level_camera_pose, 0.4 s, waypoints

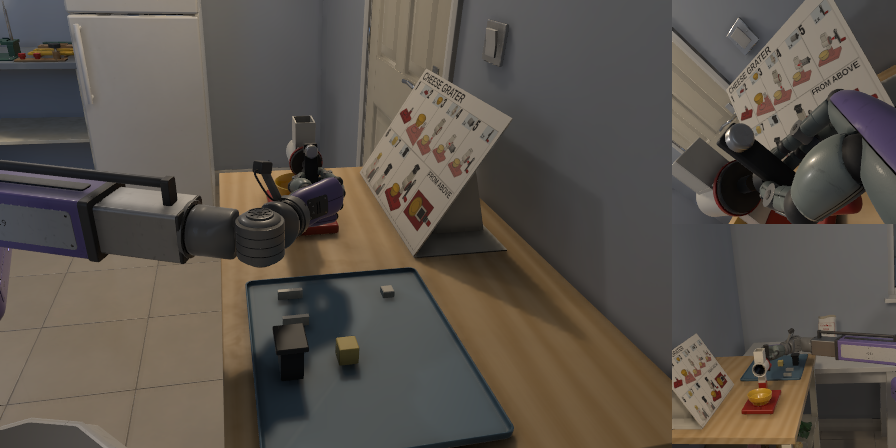R -28 355 862, -21 9 97, 98 -6 21, 19, tips 15 27 122, 21 61 123, 4 62 123, -13 61 119, -28 58 108. Base. Camera 509, 1 46 89, 100 -3 0
R493589466479509597598494521019t500500500i500500500m500500500r500500500l500500500 B500500500

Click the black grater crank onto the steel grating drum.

R492589472479506598598494521004t500509497i499495499m500497499r500498500
